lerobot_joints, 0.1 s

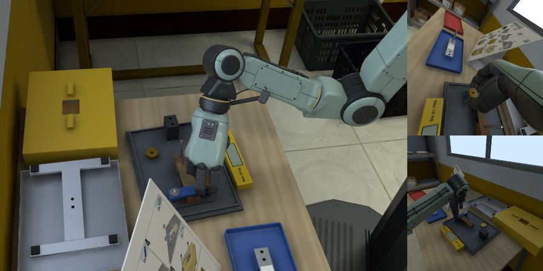R joints -17 13 102 35 -99 -59, 497 256 75, -1 0 -100, 4 100 0, 24, tips 21 34 148, 32 77 149, 8 77 149, -13 51 67. Torso joints 668. Base. Camera 444 925 951, 8 -67 -74, -98 -20 8
{"j1.pos": -17.1, "j2.pos": 13.0, "j3.pos": 102.1, "j4.pos": 35.1, "j5.pos": -99.4, "j6.pos": -59.4, "grip.pos": 21, "thumb_x.pos": 20.9, "thumb_y.pos": 33.8, "thumb_z.pos": 148.2, "index_x.pos": 31.8, "index_y.pos": 77.3, "index_z.pos": 149.3, "middle_x.pos": 7.7, "middle_y.pos": 77.1, "middle_z.pos": 149.2, "ring_x.pos": -13.4, "ring_y.pos": 50.9, "ring_z.pos": 67.0, "t1.pos": 667.6, "forward.pos": 0.0, "left.pos": 0.0, "turn_left.pos": 0.0}

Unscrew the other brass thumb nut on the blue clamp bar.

{"j1.pos": -19.2, "j2.pos": 7.4, "j3.pos": 109.5, "j4.pos": 26.8, "j5.pos": -90.5, "j6.pos": -41.9, "grip.pos": 25, "thumb_x.pos": 21.2, "thumb_y.pos": 31.6, "thumb_z.pos": 148.2, "index_x.pos": 31.0, "index_y.pos": 78.2, "index_z.pos": 149.5, "middle_x.pos": 7.7, "middle_y.pos": 79.4, "middle_z.pos": 149.1, "ring_x.pos": -13.4, "ring_y.pos": 50.6, "ring_z.pos": 67.0, "t1.pos": 667.7, "forward.pos": 0.0, "left.pos": 0.0, "turn_left.pos": 0.0}
